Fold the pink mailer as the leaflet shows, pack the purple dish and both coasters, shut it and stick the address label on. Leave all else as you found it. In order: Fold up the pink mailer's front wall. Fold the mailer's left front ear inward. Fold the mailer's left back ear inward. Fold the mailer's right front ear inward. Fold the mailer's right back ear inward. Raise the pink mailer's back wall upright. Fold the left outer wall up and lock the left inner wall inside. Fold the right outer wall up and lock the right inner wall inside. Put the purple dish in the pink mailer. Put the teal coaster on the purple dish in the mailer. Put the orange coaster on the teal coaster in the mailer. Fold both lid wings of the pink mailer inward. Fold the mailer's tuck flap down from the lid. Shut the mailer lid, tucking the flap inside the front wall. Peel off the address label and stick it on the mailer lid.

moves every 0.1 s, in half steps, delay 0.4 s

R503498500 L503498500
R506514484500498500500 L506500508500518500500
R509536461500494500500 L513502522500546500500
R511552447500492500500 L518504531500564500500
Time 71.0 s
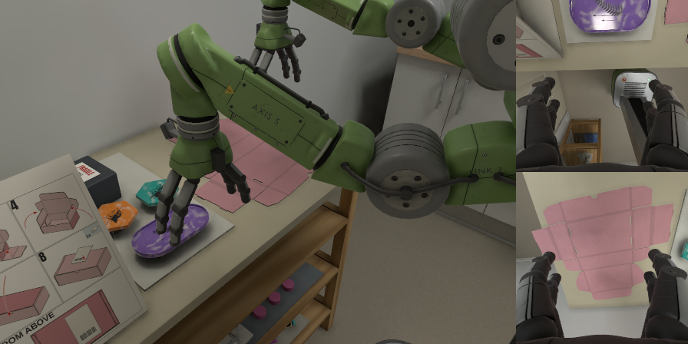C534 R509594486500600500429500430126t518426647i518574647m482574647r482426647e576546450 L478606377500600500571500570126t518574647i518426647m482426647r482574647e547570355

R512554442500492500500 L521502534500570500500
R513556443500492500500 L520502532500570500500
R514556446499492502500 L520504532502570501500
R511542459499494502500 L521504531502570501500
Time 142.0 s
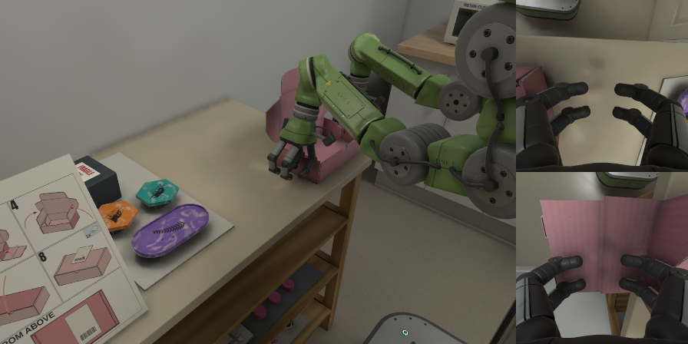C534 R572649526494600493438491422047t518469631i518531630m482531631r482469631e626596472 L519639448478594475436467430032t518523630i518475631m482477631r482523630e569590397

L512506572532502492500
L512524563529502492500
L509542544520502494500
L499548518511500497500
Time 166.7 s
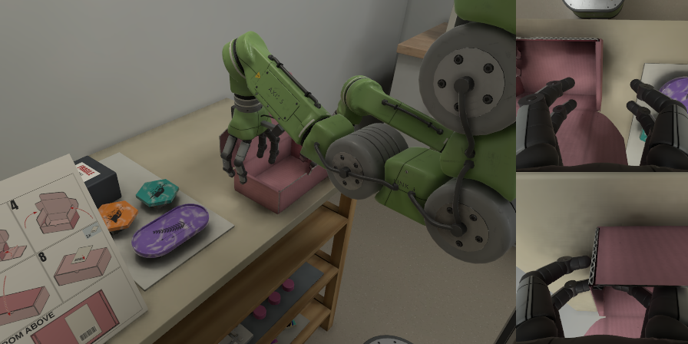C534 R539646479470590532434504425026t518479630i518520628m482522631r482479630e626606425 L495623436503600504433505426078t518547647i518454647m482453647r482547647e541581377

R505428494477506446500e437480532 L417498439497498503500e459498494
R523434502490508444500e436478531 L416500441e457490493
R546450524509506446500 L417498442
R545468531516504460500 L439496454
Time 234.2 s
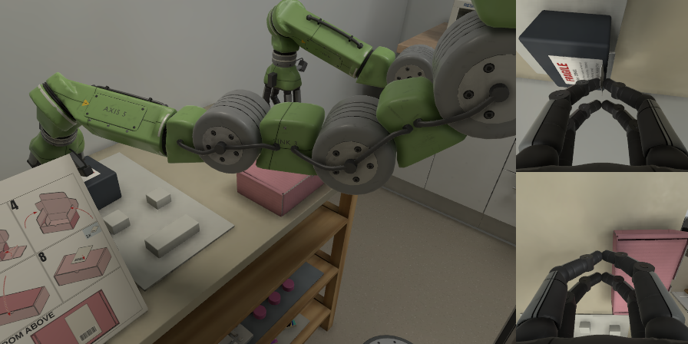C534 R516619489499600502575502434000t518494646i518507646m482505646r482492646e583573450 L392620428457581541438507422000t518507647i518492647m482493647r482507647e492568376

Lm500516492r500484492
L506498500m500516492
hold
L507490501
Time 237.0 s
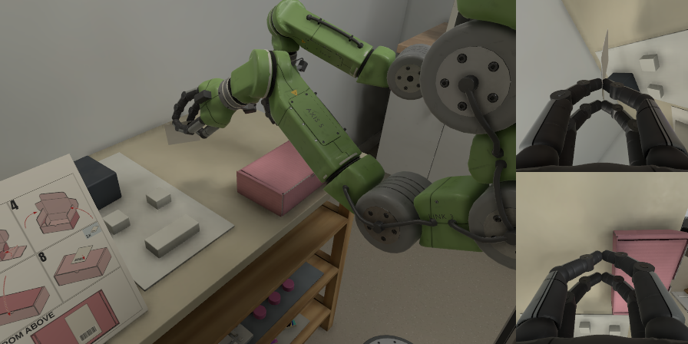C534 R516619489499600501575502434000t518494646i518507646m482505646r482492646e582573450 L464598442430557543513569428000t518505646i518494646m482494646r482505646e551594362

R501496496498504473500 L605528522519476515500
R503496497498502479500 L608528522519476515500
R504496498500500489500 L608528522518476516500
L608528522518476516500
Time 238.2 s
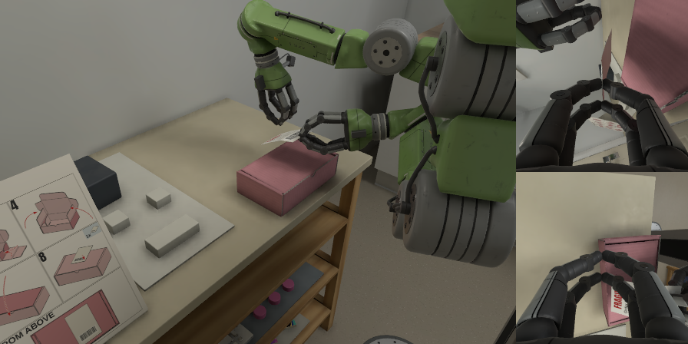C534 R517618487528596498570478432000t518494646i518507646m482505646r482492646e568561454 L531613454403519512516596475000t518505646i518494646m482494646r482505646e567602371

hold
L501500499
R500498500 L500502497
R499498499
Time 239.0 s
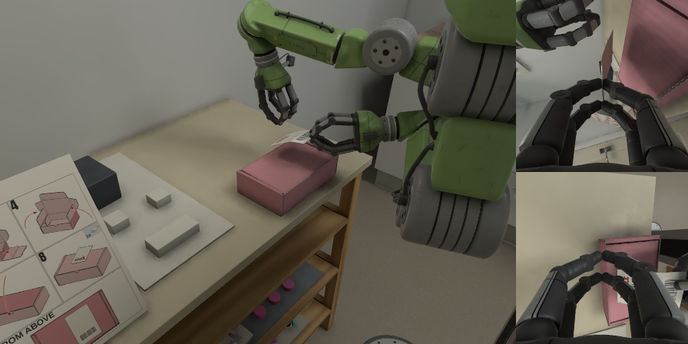C534 R517618488528596498570478432000t518494646i518507646m482505646r482493646e568561454 L534614455402517510515596477000t518505646i518494646m482494646r482505646e570602376

R503500497r500503499
L500500500
hold
Re500496503 Le500498500
Re500494503 Le500496500
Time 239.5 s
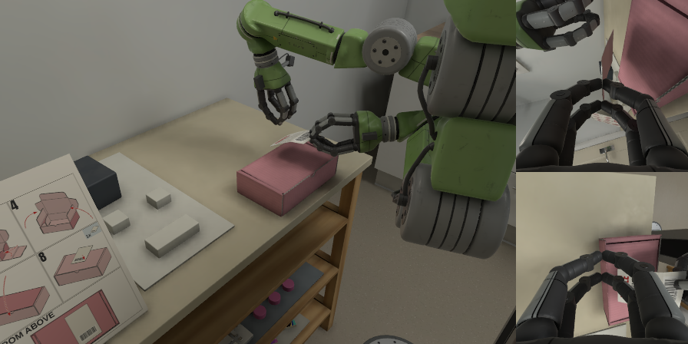C534 R516618488528596498570478432000t518494646i518507646m482505646r482493646e568561454 L534614455402517510515596477000t518505646i518494646m482494646r482505646e570602376

Re500496503 Le500494500
R501500499e500500503 Le500494500
Re497498503 Le500486503
Le500480503
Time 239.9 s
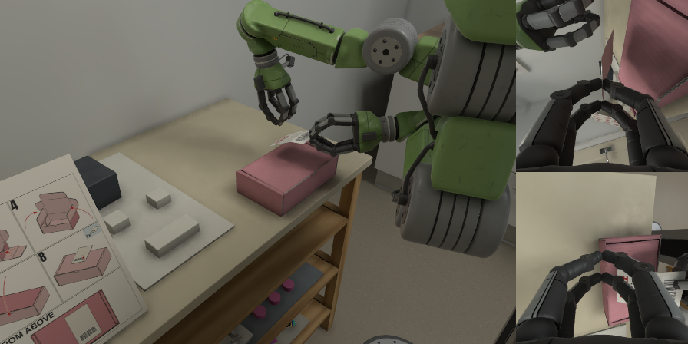C534 R517618487528596498570478432000t518494646i518507646m482505646r482492646e568561454 L534614455402517510515596477000t518505646i518494646m482494646r482505646e570602376

hold
hold
hold
hold
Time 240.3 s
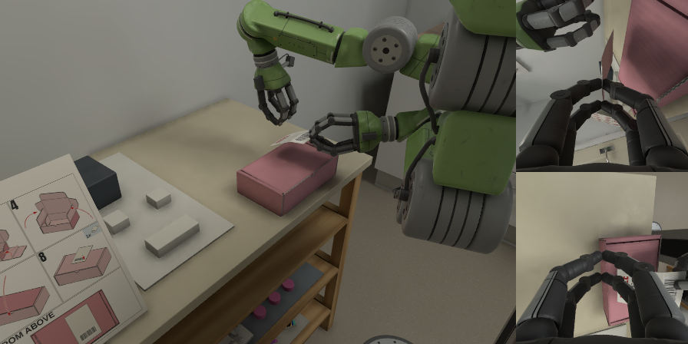C534 R516618488528596498570478432000t518494646i518507646m482505646r482492646e568560454 L534614455402517509515596477000t518505646i518494646m482494646r482505646e570600376

hold
hold
hold
Lt500491495i500514493m500515492r500485492
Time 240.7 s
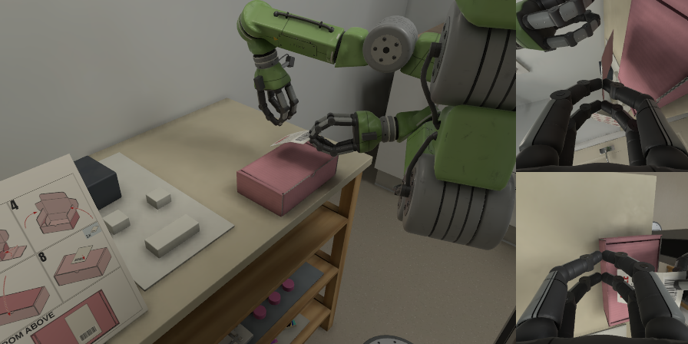C534 R516618488528596498570478432000t518494646i518507646m482505646r482492646e568560454 L534614455402517509515596477000t518505646i518494646m482494646r482505646e570598376

hold
Lr500486492
Lt500492495i500513493m500514492
Lm500513492
L503500497m500514492
Lt500491496
Ri500496498 Lt500490496i500513494m500515493
Lr500485493
Lt500491496i500512494m500514493r500486493
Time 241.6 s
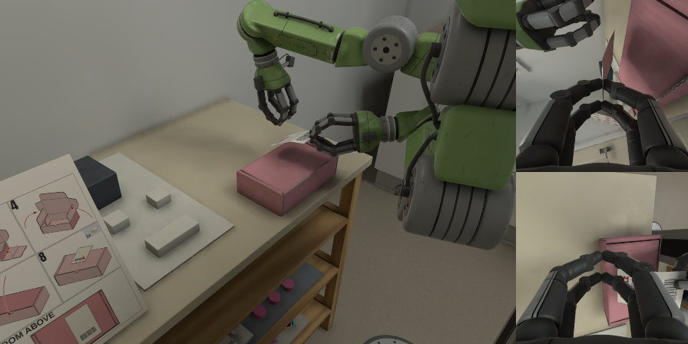C534 R516618488528596498570478432000t518494646i518507646m482505646r482492646e568560454 L534614455402517509515596477000t518506645i518495645m482494645r482505646e570598376

Lt500490496i500514494m500516493r500485493
R501496499i500497499 L501500499
R501490499e499492501 Le500494503
R501484499e499486501 Lt500490495r500484492e500488503
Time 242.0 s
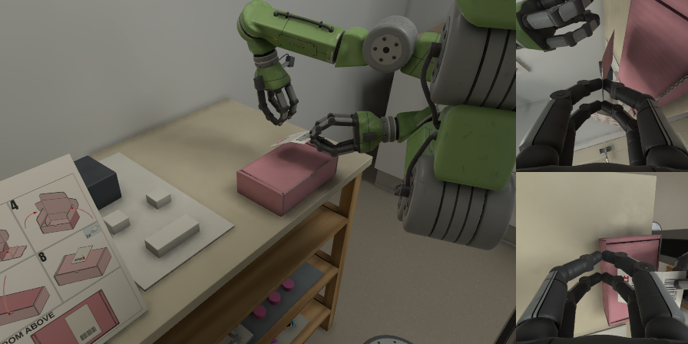C534 R516618488528596498570478432000t518494646i518507646m482505646r482492646e568560454 L534614455402517510515596477000t518506645i518494646m482494645r482505646e570598376

R503480497e499480501 Li499515492e500482503
R503474497e499476501 Le500480503
R500468497e499470501 Le500476503
R500466497e499468501 Le502474504
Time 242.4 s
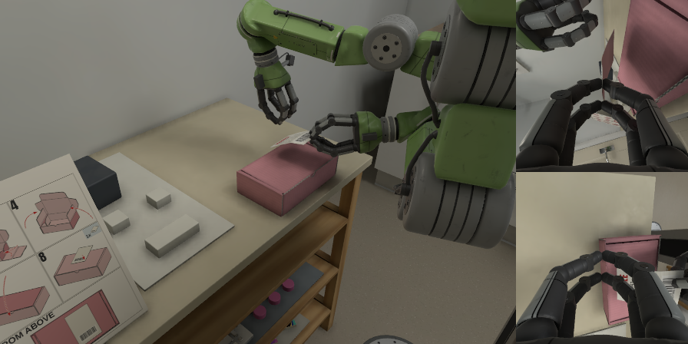C534 R516617488528596498570478432000t518494646i518507646m482505646r482492646e568559454 L534614455402517509515596477000t518505646i518494646m482494646r482505646e570598376

R501462499e499464501 Le502474504
R503460497e499464501 L500502497e502476504
R503464497e499468501 Le502474507
R503470497e499470501 Le502474507
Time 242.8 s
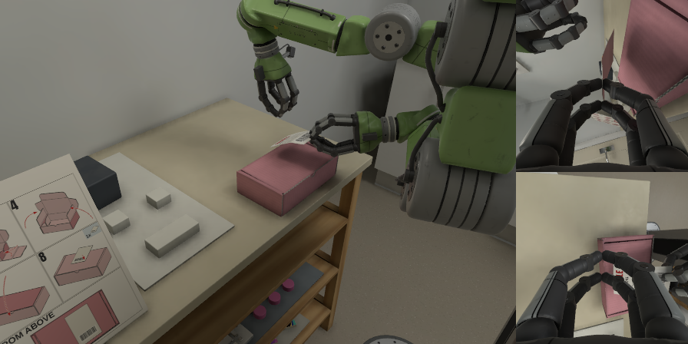C534 R516611488528596498570478432000t518494646i518507646m482505646r482492646e568554454 L534614455402517509515596477000t518505646i518494646m482494646r482505646e570594377

R501472499e499472501 Le502476507
R501472499e499474501 Le502478507
R501474499e499476501 Le502480507
R501476499e499478501 Le502482507
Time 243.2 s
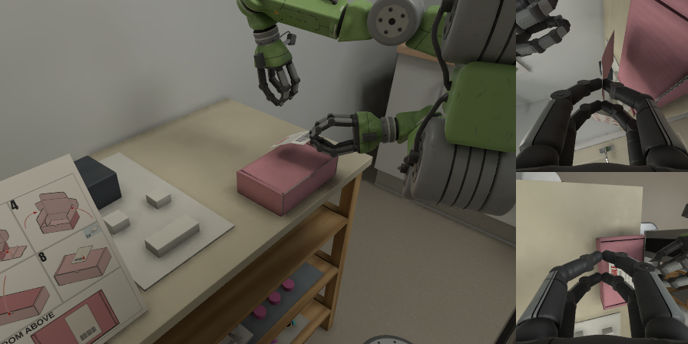C534 R517604487528596498570478432000t518494646i518507646m482505646r482492646e568546454 L534615455402517509515596477000t518505646i518494646m482494646r482505646e571588378

R501480499e499480501 Le500484506
R501482496e499482501 Le500484506
R501482496e499484501 Le502484507
R501482499e499484501 Le502486507
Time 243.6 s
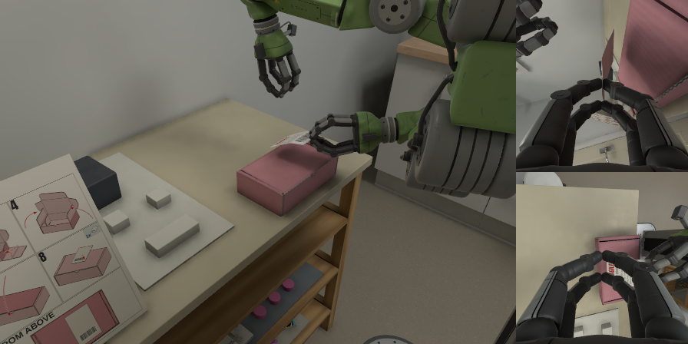C534 R517598488528596498570478432000t518494646i518507646m482505646r482492646e568540454 L534615455402517509515596477000t518505646i518494646m482494646r482505646e571583379

R501486499e499486501 Le500488506
R501486499e499488501 Le502488504
R503486497e499488501 Le500488506
R503486497e499488501 Le500490506
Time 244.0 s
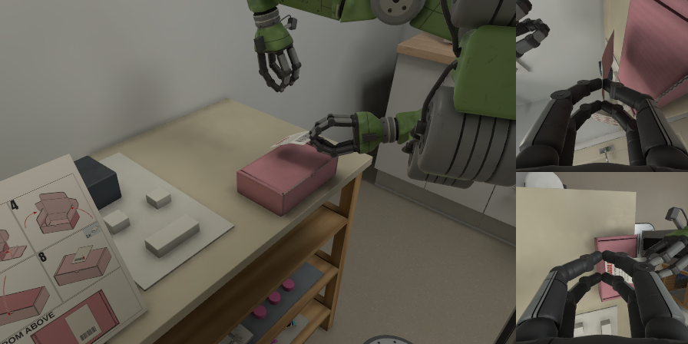C534 R516594488528596498570478432000t518494646i518507646m482505646r482492646e568536454 L534615455402517509515596477000t518505646i518494646m482494646r482505646e571580380

R501488496e499490501 L501496499e502492504
R500490497e499492501 Le502492504
R501492499e499492501 Le502492504
R501492499e499492501 Le502494504
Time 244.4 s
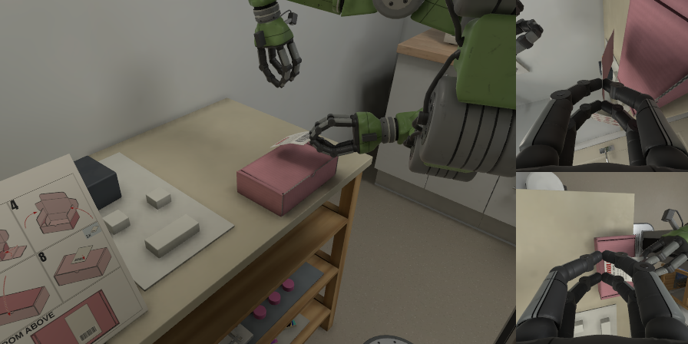C534 R517592488528596498570478432000t518494646i518507646m482505646r482492646e568533454 L534615455402517509515596477000t518505646i518494646m482494646r482505646e572577381

R503492497e499494501 Li499515493e500496503
R503492497e499496501 Le500496503
R503494497e499496501 Le500496503
R500494497e499496501 Le500496503
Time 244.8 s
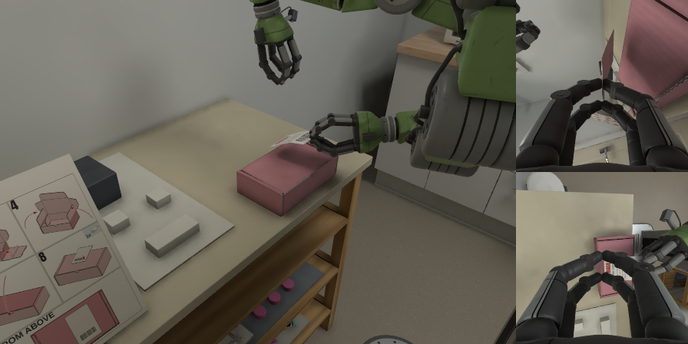C534 R516590488528596498570478432000t518494646i518507646m482505646r482492646e568531454 L534614455402517510515596477000t518505646i518494646m482494646r482505646e572575381

Re499496501 Le500496503
R501494499e499496501 Le500496503
Re499496501 Le500496503
R503494497e499496501 Le500496503
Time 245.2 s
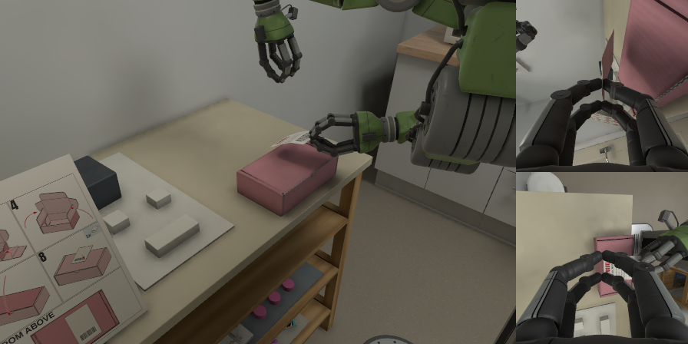C534 R517589488528596498570478432000t518494646i518507646m482505646r482492646e568530454 L534614455402517510515596477000t518505646i518494646m482494646r482505646e572574382

Re499496501 Le500496503
R500494497 Le502486507
R500492497
R501492499
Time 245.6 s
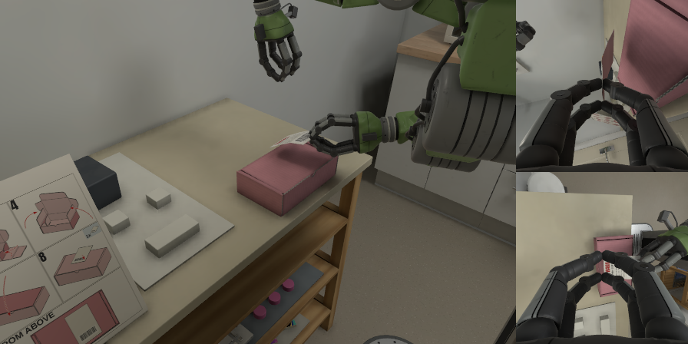C534 R517588488528596498570478432000t518494646i518507646m482505646r482492646e568530454 L534614455402517510515596477000t518505646i518494646m482494646r482505646e572573382

R503496497
hold
hold
R501538484497500503500 L493514499497498494500e499482516
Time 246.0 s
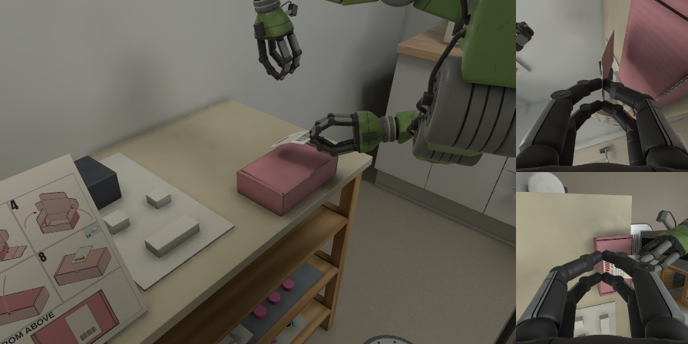C534 R516587488528596498570478432000t518494646i518507646m482505646r482492646e568528454 L534614455402517510515596477000t518505646i518494646m482494646r482505646e572571383

R499578472493500507500e504526496 L486530503490496488500e498482523
R499594466490500507500 L489530503482498481500
R497592465492500509500 L497524500479500475500
R499592463492500509500 L501518499476500473500
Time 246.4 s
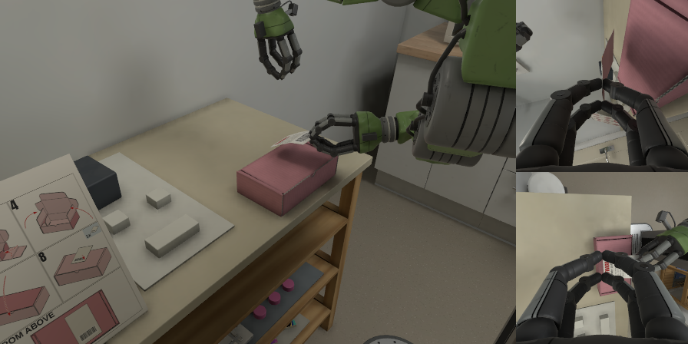C534 R516587487528596498570478432000t518494646i518507646m482505646r482492646e568528454 L534615455402518509515596477000t518505646i518494646m482494646r482505646e572571383

R499588460492500509500 L503514497476500473500
R500576456492500509500 L503512497478500474500
R503564453492500509500 L500514497478500474500
R503552462493502507500 L499512499481500477500
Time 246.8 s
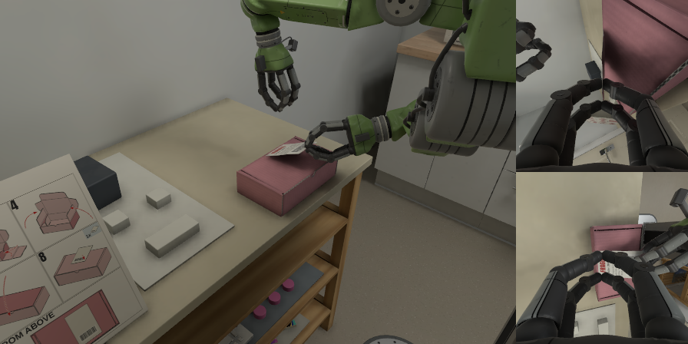C534 R516608480523597491571477434000t518494646i518507646m482505646r482492646e570536452 L532622456406533504530589465000t518505646i518494646m482494646r482505646e572569385

R505542472497500506500 L500508500487500482500
R504534484499500504500 L500502500493500490500
R503528491
R501516499
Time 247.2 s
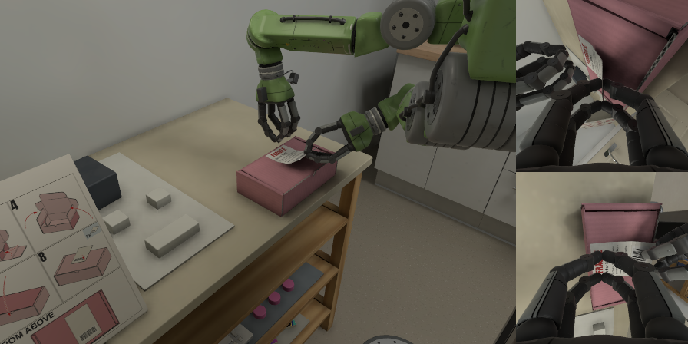C534 R515624471518597485573477435000t518494646i518507646m482505646r482492646e573546449 L532625455414551497546574450000t518505646i518494646m482494646r482505646e570566386

Rt500507497i500488494m500488494r500511495 L501500499500500500500
Rt500518490i500470481m500470481r500528483 L501500499
Rt500529480i500457465m500458465r500541467
Rt500530479i500456464m500457464r500542466 Lt500492496i499511495m500512494r500488494
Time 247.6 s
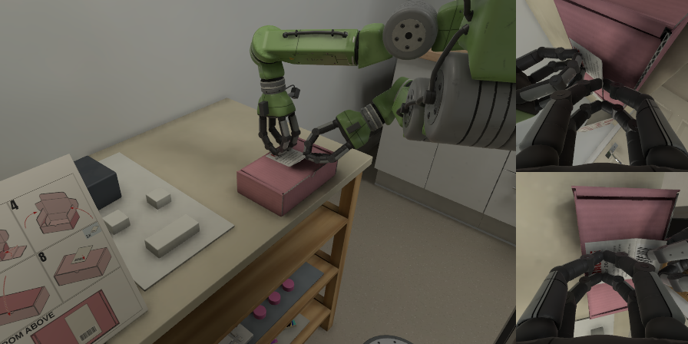C534 R515631468515598484573478435000t518496645i518508646m482506646r482493645e575551448 L532626455417556495550568447000t518505646i518494646m482494646r482505646e569565387

Lt500497499i500504499m500504499r500496499
Lt500501500i500499500m500499500r500501500
Lt500501500i500499500m500499500r500501500
Lt500502499i500498499m500498499r500502499
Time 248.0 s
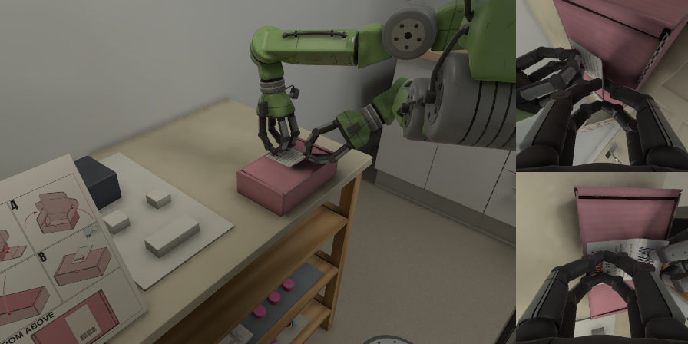C534 R515631469515598484573478435000t518498644i518507645m482504645r482495644e574551448 L532627455418556494550568447000t518506646i518494646m482494646r482505646e569565388

Rt500529480i500455465m500457465r500542467 Lt500502500i500497500m500498500
Lt500506500i500494500m500495500r500506500
Lt500507500i500494500m500494500
Ri500455464m500457464r500542466 Lt500507500m500495500r500505500
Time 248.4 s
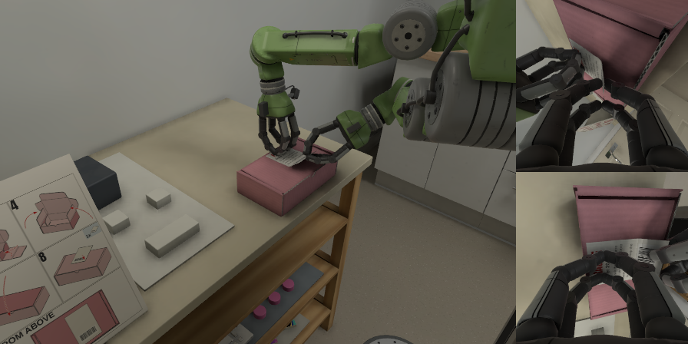C534 R515631469515598484573478435000t518499644i518507645m482504645r482495644e574551448 L533626455418556495550568447000t518507646i518493646m482492646r482507646e569565388

Lt500505500r500503500
Lt500504501i500499501
L505496494i500501500m500501500r500499500
L508492491t500495499i500507498m500507498r500492498
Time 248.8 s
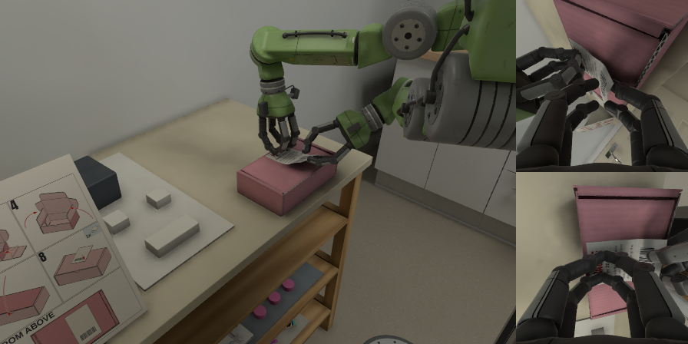C534 R515631469515598484573478435000t518499644i518507646m482504645r482495645e574551448 L532626455417556495550568447010t518513646i518487646m482488646r482512646e569565388

L510492490t500489496i500513494m500513495r500486495
L508494491t500499500i500498501m500498501r500502501
L505494494t500503501
L504496496t500504502i500491503
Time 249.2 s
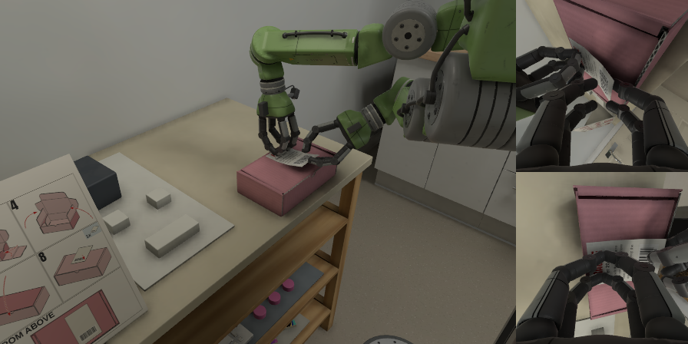C534 R515631469515598484573478435000t518499644i518507646m482504645r482495645e574551448 L533626455417556495550568447015t518518647i518486646m482486646r482514646e569565387

L504496496i500496501r500504501
hold
L503496497
L503498497
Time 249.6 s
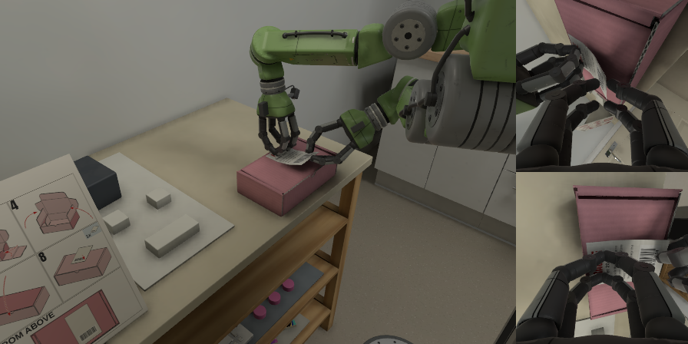C534 R515631469515598484573478435000t518499644i518507646m482504645r482495645e574551448 L534625453418556495550568447011t518514646i518488646m482487646r482512646e569565385

L503498497
L504498496
L504496496
L504496496
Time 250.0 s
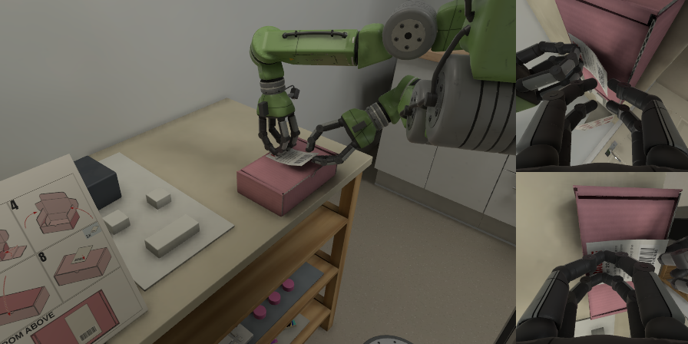C534 R515631469515598484573478435000t518499644i518507646m482504645r482495645e574551448 L535624453418556495550568447013t518515646i518485647m482486647r482515647e569565385

L504496496
L505496494
L510492490
L512490487
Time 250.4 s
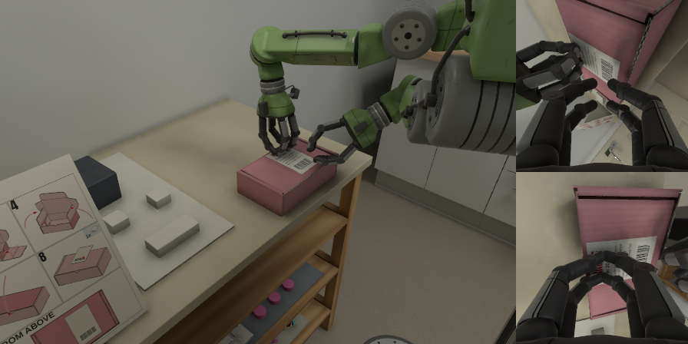C534 R515631469515598484573478435000t518499644i518507646m482504645r482495645e574551448 L535624453418556495550568447013t518515646i518485647m482486647r482515647e570565385

L510492490
hold
hold
hold
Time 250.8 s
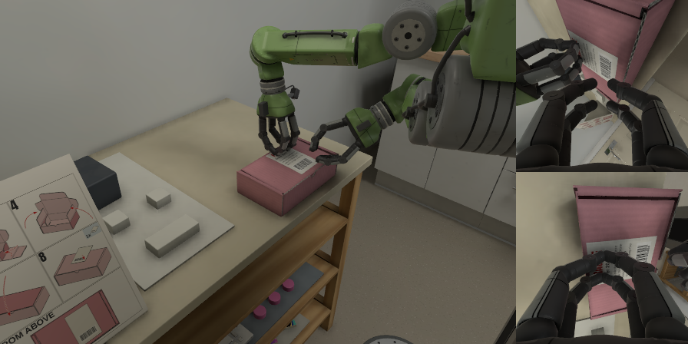C534 R515631469515598484573478435000t518499644i518507646m482504645r482495645e574551448 L537623451418556495550568447013t518515646i518485647m482486647r482515647e570565383

R508490494500500497500e499488499 L502488463503504503500t500506500i500494500m500494500r500506500e493496458
R512478490503500497500 L500478424506510505500t500511500i500489500m500488500r500511500
R520480478509500505500 L491480404510518510500t500516500i500484500m500484500r500516500
R531498466513500512500t500529479 L480488402513524512500t500513500i500486500m500486500r500514500
R526512472515500516500 L474490405516526515500
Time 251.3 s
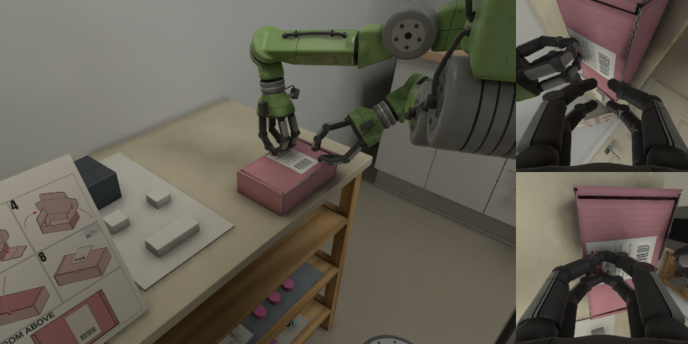C534 R515631469515598484573478435000t518499644i518507646m482504645r482495645e574551448 L538622450417556495550568447013t518515646i518485647m482486647r482515647e570565382

R514522488515500516500 L474492416515524516500
R504518498509500511500 L483496451509516511500
R501506501 L491500486
R504494501500500503500t500524484i500460472m500463472r500536474
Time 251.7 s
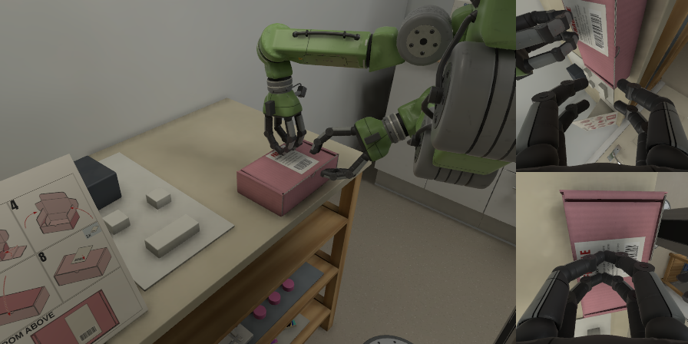C534 R519629465512599490574484434000t518499644i518507646m482504645r482495645e583553443 L536618433415552509540574446044t518530647i518471647m482471647r482529647e563566358

R508484497503500503500t500518489i500468480m500470480r500528482
R522484482504500504500t500511493i500477487m500479487r500520488
R534494469506500505500t500505497i500486494m500489494r500510495
R527510474503500506500t500498500i500496499m500499499r500501499
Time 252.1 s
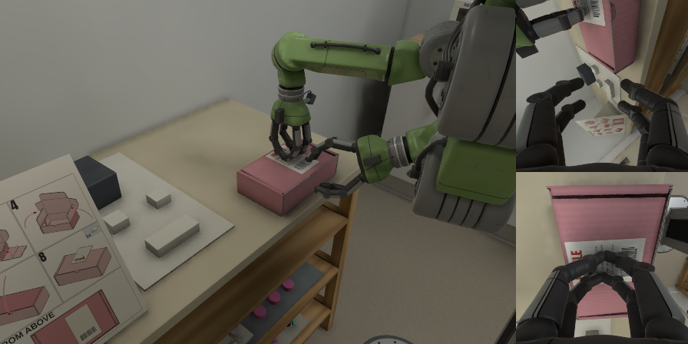C534 R521631463504600497574495433000t518499644i518507646m482504645r482495645e590558439 L532617422413544523528581448051t518533647i518467647m482467647r482533647e557565341

R514518488502500504500i500497499r500501499
R504516498501500501500r500501499
R500506500
R501494499
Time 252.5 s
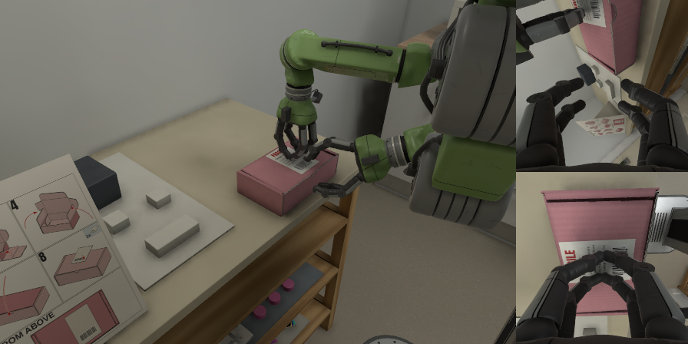C534 R525629460501600500574500433000t518497645i518507646m482504646r482494645e597560435 L531617423413544523528581448051t518533647i518467647m482467647r482533647e557565341

R507484496
R519486485
R530496473
R525510477r500503499
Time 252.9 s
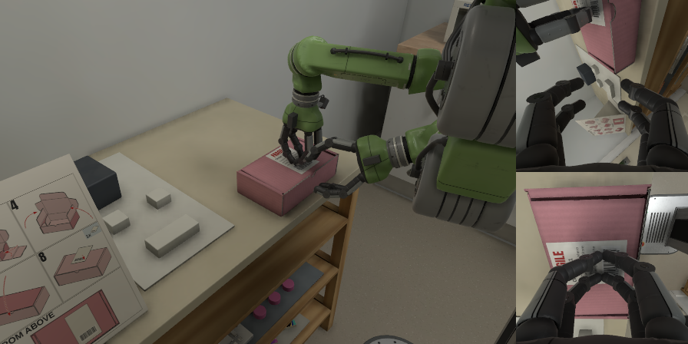C534 R526631459499600501575502433000t518494645i518507646m482506646r482492645e600561434 L532617422413544523527581448051t518533647i518467647m482467647r482533647e557565341

R514518488
R504514496 L501500499
R500506500m500497499
hold
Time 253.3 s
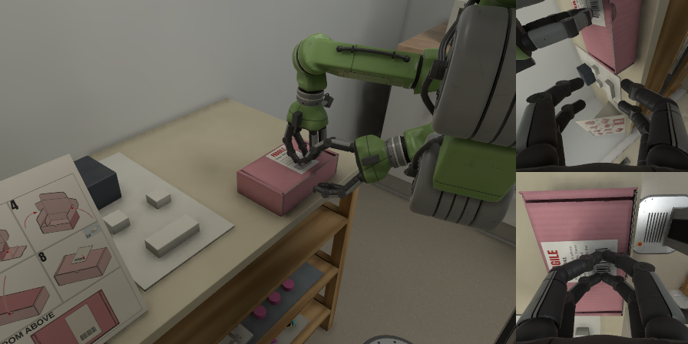C534 R530630456499600501574502433000t518494645i518508646m482506646r482492645e604562432 L531617422413544523528581448051t518533647i518467647m482467647r482533647e557565341

hold
R505474513
R509446528t500494501i500505501m500505501r500495501
R517444552t500480502i500518502m500520502r500482502
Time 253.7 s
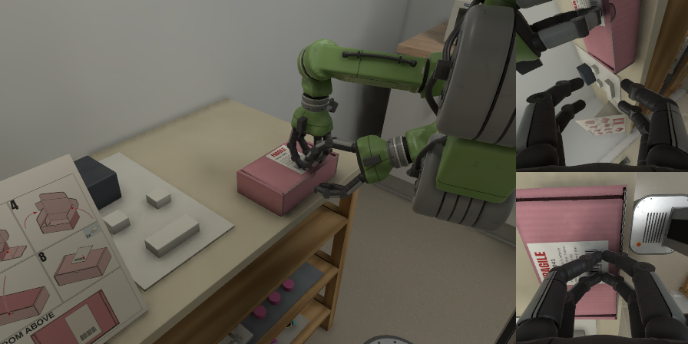C534 R531632454499600501575502433000t518494645i518507646m482506646r482492645e605562431 L532617422413544523527581448051t518533647i518467647m482467647r482533647e557565341

R529464571t500472501i500527501m500529501r500473501
R535478585t500478500
R539486591t500489499
R539488593t500497500i500504499m500505499r500496500
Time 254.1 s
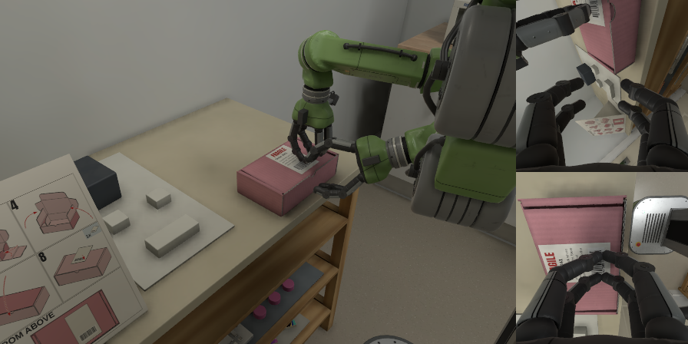C534 R532626457499600501575502433000t518493645i518508646m482506646r482492645e606561432 L532617422413544523528581448051t518533647i518467647m482467647r482533647e557565341

R537490586m500501499
R523492554t500501500
Rm500499500r500501500
R501498499
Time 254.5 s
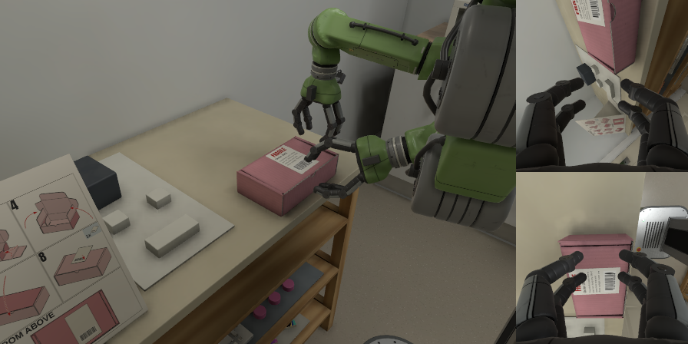C534 R539620475498600500575501433052t518466646i518533648m482533647r482466647e607559437 L532617422413544523528581448051t518533647i518467647m482467647r482533647e557565341

hold
Rt500501500i500499500m500499500r500501500
hold
hold
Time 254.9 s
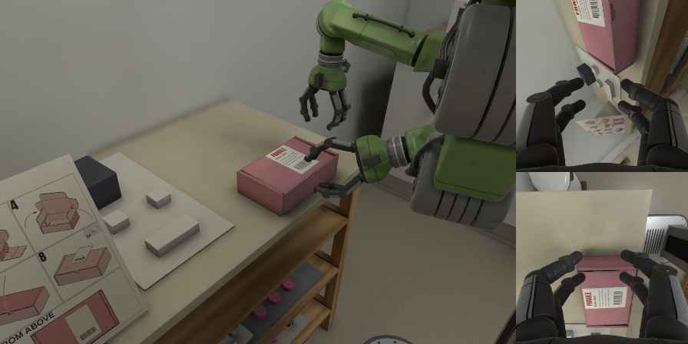C534 R544619487499600500575501433052t518466646i518534647m482534646r482466647e606559441 L532617422413544523528581448051t518533647i518467647m482467647r482533647e557565341

hold
hold
hold
hold
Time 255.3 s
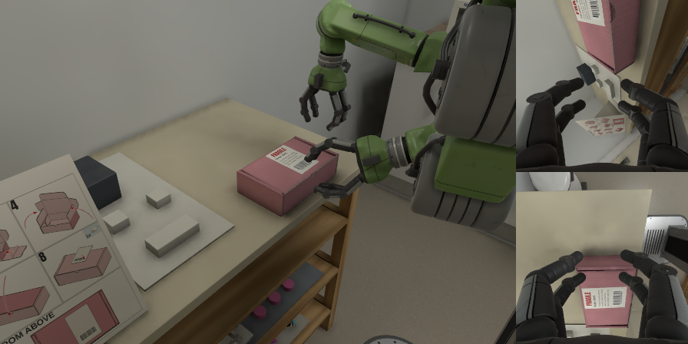C534 R544619487499600501575501433051t518466646i518534647m482533646r482466647e606559441 L532617422413544523528581448051t518533647i518467647m482467647r482533647e557565341

hold
hold
hold
hold
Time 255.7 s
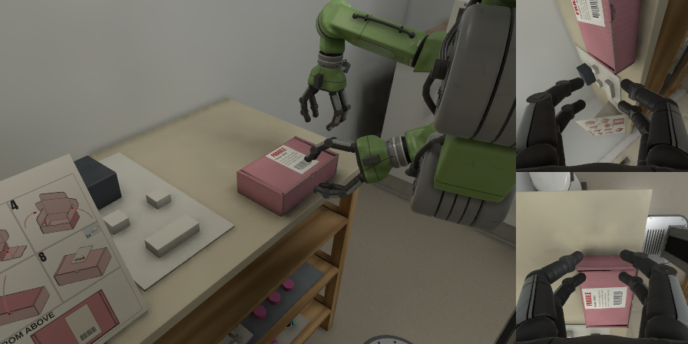C534 R544619487499600501575501433051t518467646i518533647m482533646r482467647e606559440 L532617422413544523528581448051t518533647i518467647m482467647r482533647e557565341

hold
hold
hold
hold
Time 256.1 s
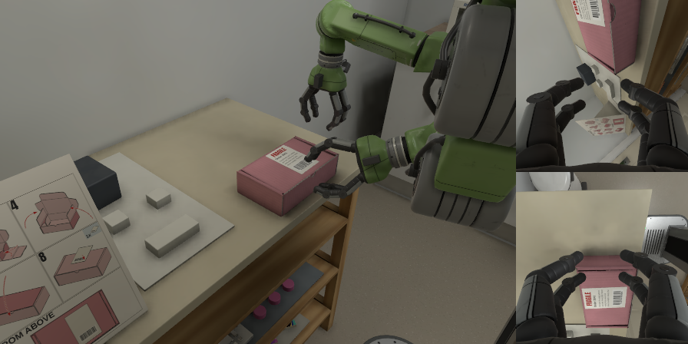C534 R544619487499600501575501433051t518467646i518533647m482533646r482467647e606559440 L532617422413544523528581448051t518533647i518467647m482467647r482533647e557565341

done
